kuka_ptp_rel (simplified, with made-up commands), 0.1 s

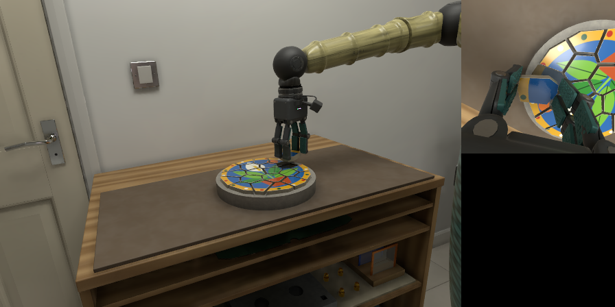R joints 105 46 74 118 97 81 66, 644 -143 88, 0 0 -100, -7 100 0, 60. Torso joints 634. Base. Camera 74 440 343, 79 -53 -30, -57 -82 -7

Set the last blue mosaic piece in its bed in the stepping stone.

PTP_REL {A1 0.05, A2 -0.50, A3 -0.09, A4 0.25, A5 -0.02, A6 -0.17, A7 5.37}
GRIP(49.9)
SET_torso({t1 -1.2})
